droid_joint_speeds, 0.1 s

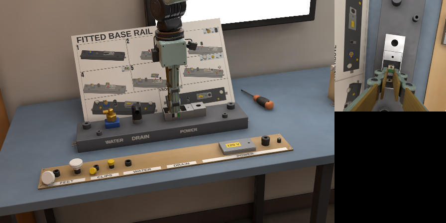R joints 65 52 84 0 44 -65, 412 -814 86, 0 0 -100, 0 100 0, 15. Torso joints 152. Base. Camera 604 395 677, -12 -89 -45, -98 17 -6

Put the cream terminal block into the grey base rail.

[0.00, -0.01, 0.02, 0.00, -0.02, 0.00, 0.83, 0.000, 0.000, 0.000, 0.00]
